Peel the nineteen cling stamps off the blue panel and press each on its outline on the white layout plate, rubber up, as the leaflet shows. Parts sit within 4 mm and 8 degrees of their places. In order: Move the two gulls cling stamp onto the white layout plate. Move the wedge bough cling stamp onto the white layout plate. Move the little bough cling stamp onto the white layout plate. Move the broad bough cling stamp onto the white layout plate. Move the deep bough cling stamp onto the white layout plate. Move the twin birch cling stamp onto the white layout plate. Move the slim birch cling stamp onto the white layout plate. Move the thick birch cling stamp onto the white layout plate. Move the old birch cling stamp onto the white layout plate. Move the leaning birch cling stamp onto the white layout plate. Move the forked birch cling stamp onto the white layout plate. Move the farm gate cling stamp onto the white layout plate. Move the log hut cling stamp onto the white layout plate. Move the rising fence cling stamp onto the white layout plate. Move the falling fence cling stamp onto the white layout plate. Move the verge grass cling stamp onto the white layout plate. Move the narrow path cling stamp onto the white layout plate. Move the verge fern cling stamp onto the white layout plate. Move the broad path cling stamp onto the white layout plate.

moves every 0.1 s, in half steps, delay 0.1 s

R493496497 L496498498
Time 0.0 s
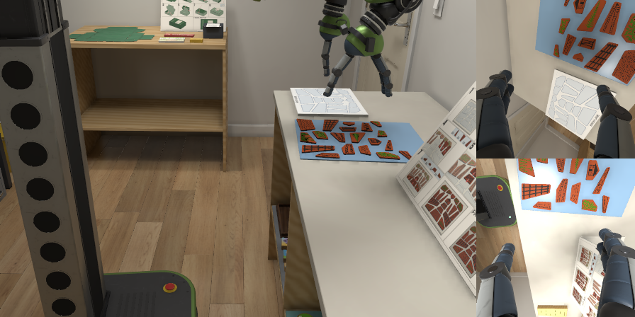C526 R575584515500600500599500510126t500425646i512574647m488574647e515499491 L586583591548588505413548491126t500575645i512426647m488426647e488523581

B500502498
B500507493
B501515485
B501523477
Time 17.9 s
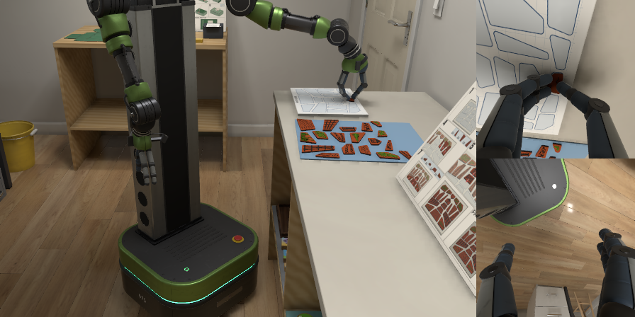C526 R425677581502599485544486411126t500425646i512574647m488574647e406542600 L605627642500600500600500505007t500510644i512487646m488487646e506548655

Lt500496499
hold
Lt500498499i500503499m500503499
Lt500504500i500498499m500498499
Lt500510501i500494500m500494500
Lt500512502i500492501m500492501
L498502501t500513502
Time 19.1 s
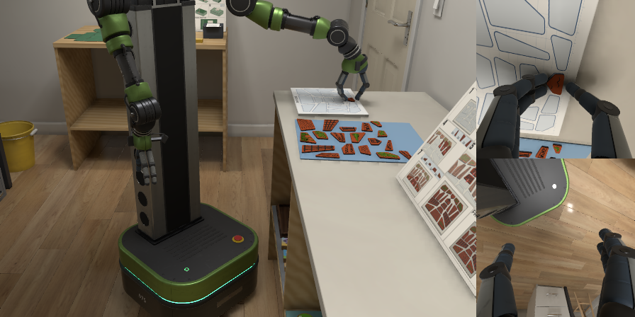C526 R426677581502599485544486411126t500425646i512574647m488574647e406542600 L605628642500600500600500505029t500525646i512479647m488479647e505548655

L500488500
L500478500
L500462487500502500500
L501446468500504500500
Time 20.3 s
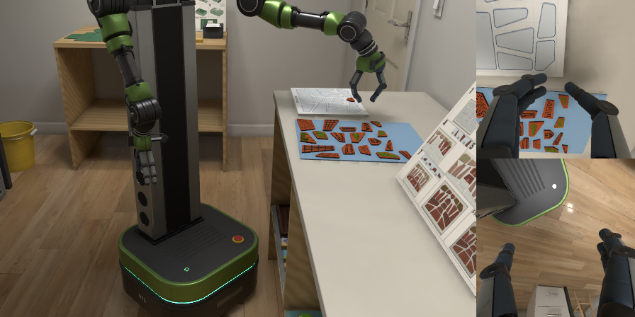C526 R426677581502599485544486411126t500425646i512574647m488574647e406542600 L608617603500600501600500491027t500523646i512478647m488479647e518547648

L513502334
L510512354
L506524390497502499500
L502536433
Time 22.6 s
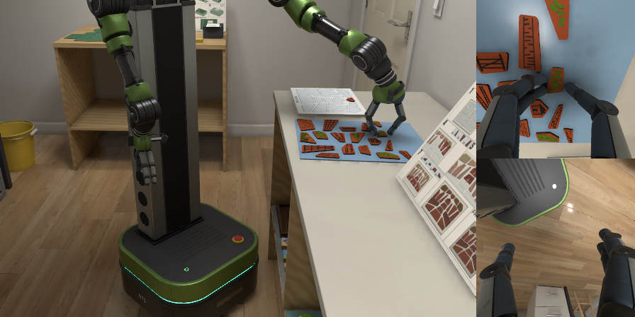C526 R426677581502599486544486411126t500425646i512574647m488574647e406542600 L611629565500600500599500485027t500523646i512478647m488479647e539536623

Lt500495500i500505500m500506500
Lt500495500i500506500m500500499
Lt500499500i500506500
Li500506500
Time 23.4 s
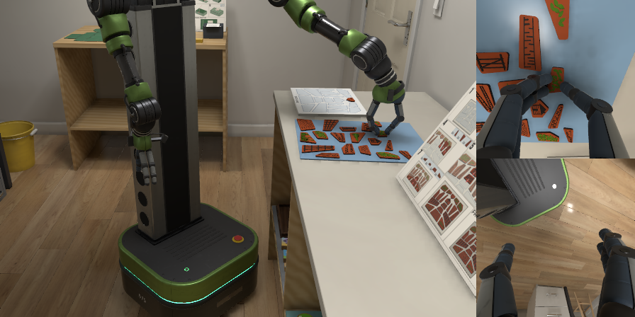C526 R426677581502599486544486411126t500425646i512574647m488574647e406542600 L611629565500600500599500485012t500514645i512487647m488483647e539536623

L499500503t500495498i500505498m500505498
L499498503i500506498m500506498
Lt500493497m500507498
L499494503i500507498
L499486503t500492496m500508497
L499472503t500491496i500508497m500508497
L499454514
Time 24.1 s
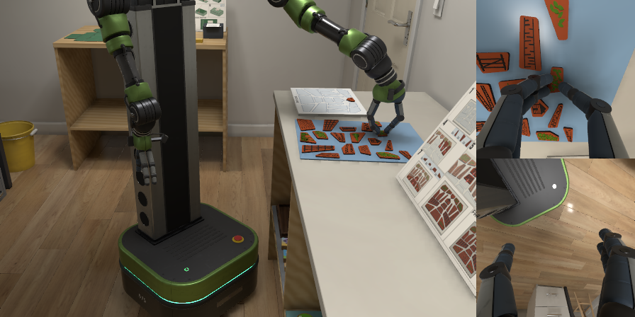C526 R426677581502599486544486411126t500425646i512574647m488574647e406542600 L612628565500600500599500486010t500513645i512487647m488484646e539536623

L494438535500502500500t500489496i500510496m500510497
L488440575
L482460619500504500500
L481482654
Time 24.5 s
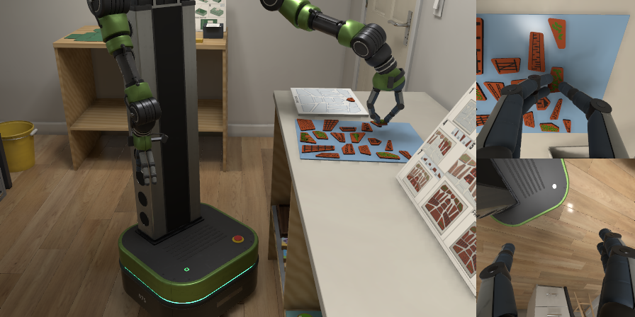C526 R426677581502599486544486411126t500425646i512574647m488574647e406542600 L611620570500600500599500485010t500513645i512487647m488484647e533540630

L478494671
L478498675
L478500673502498499500
L476502663502496499500
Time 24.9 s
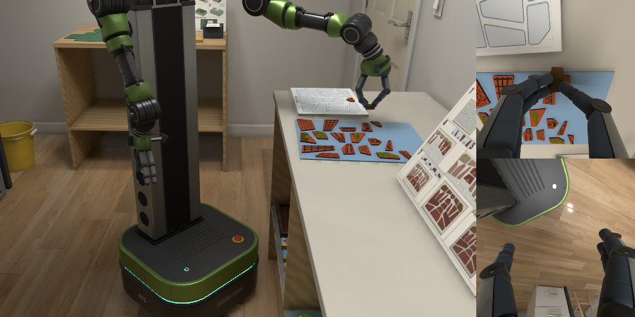C526 R426677581502599485544486411126t500425646i512574647m488574647e406542600 L608617597500600499599500484010t500513645i512487647m488484647e519546647

L479506647502494499500
L483514616500494500500
L490524578
L493526542
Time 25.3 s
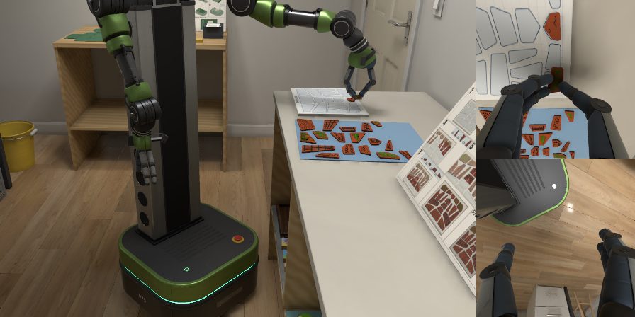C526 R426677581502599485544486411126t500425646i512574647m488574647e406542600 L604619625500600499599500487010t500513645i512487647m488484647e506548655

L499518519503498501500
hold
hold
hold
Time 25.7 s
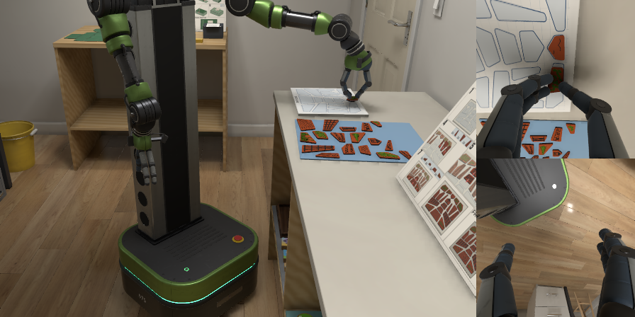C526 R426677581502599485544486411126t500425646i512574647m488574647e406542600 L604622629500600500599500488010t500513645i512487647m488484647e506548655

hold
L500510500499502498500t500491496i500508497m500508497
L500522500499504498500t500492496i500507497m500507497
L500528500t500493497i500506497m500506497
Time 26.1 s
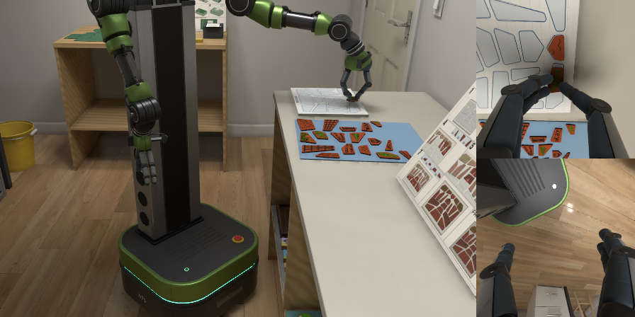C526 R426677581502599485544486411126t500425646i512574647m488574647e406542600 L604623629500600500599500487010t500513645i512487647m488484647e506548655

L500526500500504500500t500494498i500505498m500505498
L500518500
L500514500t500495498
hold
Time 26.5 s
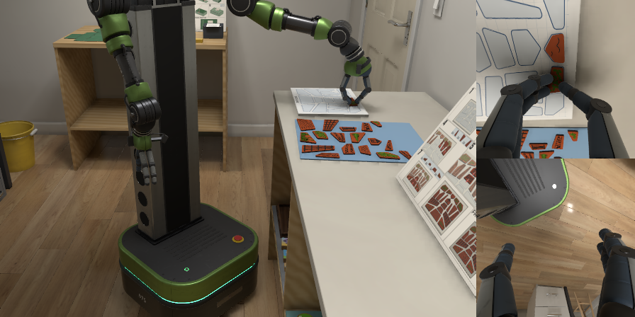C526 R426677581502599485544486411126t500425646i512574647m488574647e406542600 L604627628500600500599500485010t500513645i512487646m488484646e507548655

Li500504499m500504499
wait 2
Lt500497499i500503499m500503499
L498502501t500501500i500499500m500501500
L498500501t500506500i500495500m500497500
L500498500t500507500i500493500m500496500
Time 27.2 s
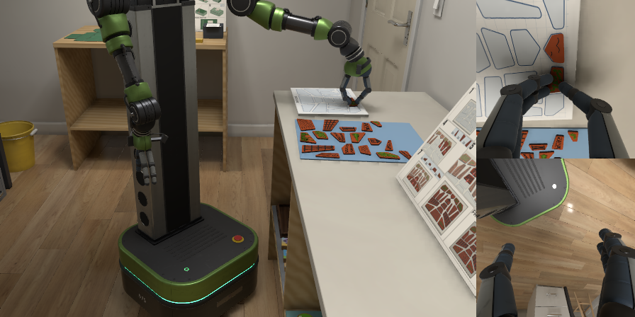C526 R426677581502599485544486411126t500425646i512574647m488574647e406542600 L604627628500600500599500485011t500513645i512487646m488484646e507548655

L500488500t500506501m500495501
L498474496m500497500
L501456486500498500500m500499500
L507442467500494500500
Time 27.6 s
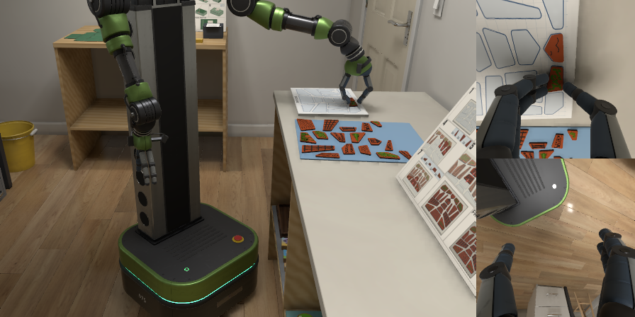C526 R426677581502599485544486411126t500425646i512574647m488574647e406542600 L604626628500600500599500485023t500520645i512481646m488480647e507548655

L517450425500486500500
L526470384500480500500
L534488352500474500500
L537498341500470500500
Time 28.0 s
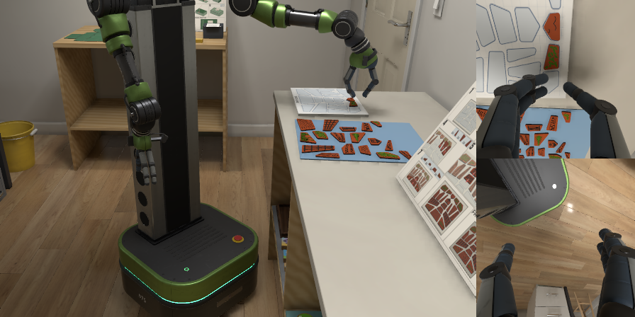C526 R425677581502599485544486411126t500425646i512574647m488574647e406542600 L606618618500600500600500492023t500521646i512480646m488480646e511548653

L534508352500470500500
L527520377499472498500
L515530419499480498500
L507536458
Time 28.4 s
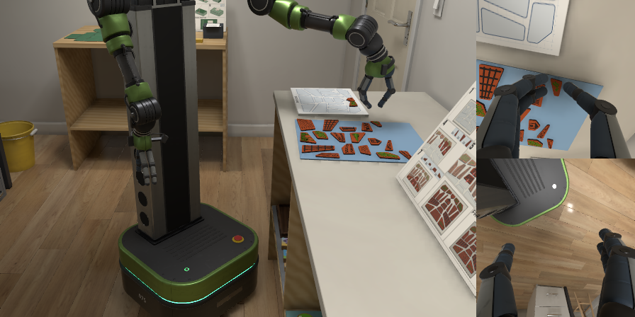C526 R426677581502599486544486411126t500425646i512574647m488574647e406542600 L613619593500600501600500509023t500521646i512480646m488480646e527544640

L501526486
hold
hold
hold
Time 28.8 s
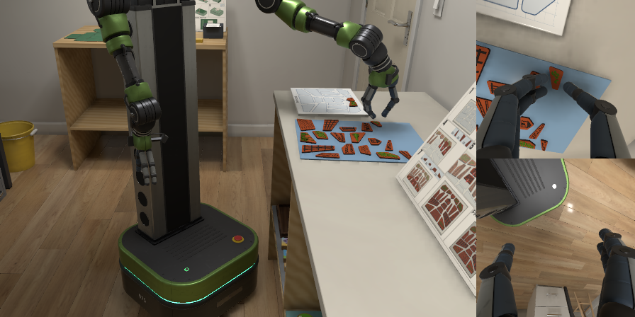C526 R426677581502599485544486411126t500425646i512574647m488574647e406542600 L614624587500600500599499514023t500521646i512480646m488480646e531542636

hold
L500514500498500501500
L498526501
L498532501
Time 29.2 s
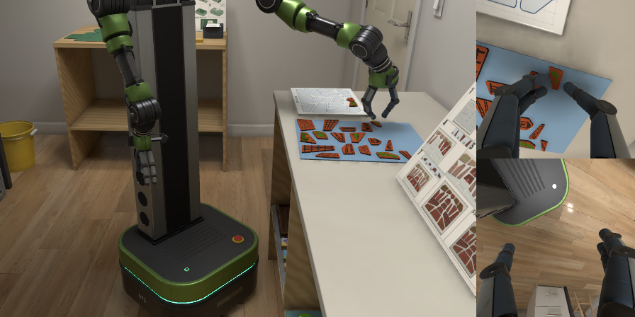C526 R426677581502599486544486411126t500425646i512574647m488574647e406542600 L614625587500600500599500513023t500521646i512480646m488480646e532542636

L499524503
L498514501
hold
L498500501
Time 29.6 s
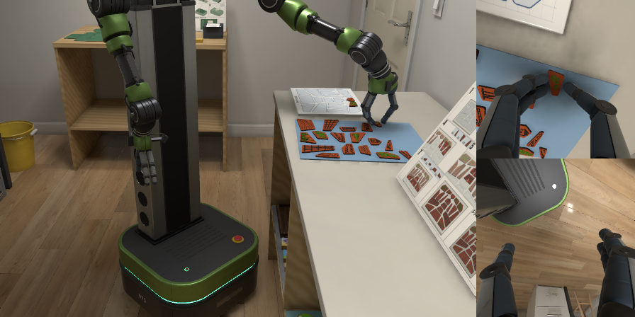C526 R426677581502599486544486411126t500425646i512574647m488574647e406542600 L614629587500600500599500514023t500521646i512480646m488480646e533541634

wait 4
L499498503
hold
hold
Lt500495500i500504500m500505500
hold
Lt500495500i500504500m500505500
